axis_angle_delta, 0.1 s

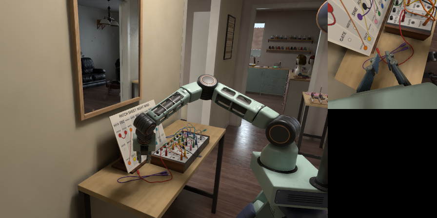R 595 -96 915, 10 -55 -83, -99 -17 -1, 24. Base. Camera 430 883 1450, 8 -96 -28, -100 -9 3

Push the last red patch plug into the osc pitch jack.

position: 1.0 0.4 -1.9; rotation: -0.27 -0.05 0.96 8.3
base: 0.0 0.0 0.0
